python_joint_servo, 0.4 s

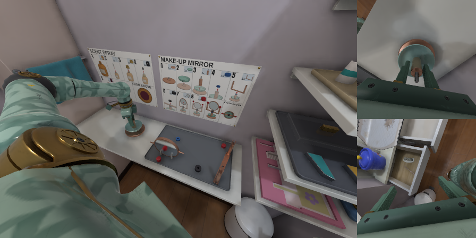R joints 109 22 -147 134 103 -88 86, 262 -271 953, -4 -54 -84, -75 57 -33, 110. L joints 32 95 -54 87 118 -75 155, 316 620 971, 1 0 -100, 62 78 0, 34. Torso joints 409. Base. Head 42 41. Camera 106 57 1455, 56 51 -65, 67 -74 0
right.servo_j([1.904, 0.376, -2.558, 2.341, 1.805, -1.539, 1.507])
right.gripper.move(0.110)
left.servo_j([0.562, 1.657, -0.946, 1.514, 2.054, -1.316, 2.698])
left.gripper.move(0.034)
torso.move(0.409)
base.move(0.000, 0.000, 0.000)
head.move(0.732, 0.713)

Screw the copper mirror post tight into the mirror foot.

right.servo_j([1.904, 0.378, -2.559, 2.341, 1.804, -1.539, 1.506])
left.servo_j([0.565, 1.651, -0.939, 1.518, 2.046, -1.336, 2.620])
left.gripper.move(0.021)
head.move(0.732, 0.710)
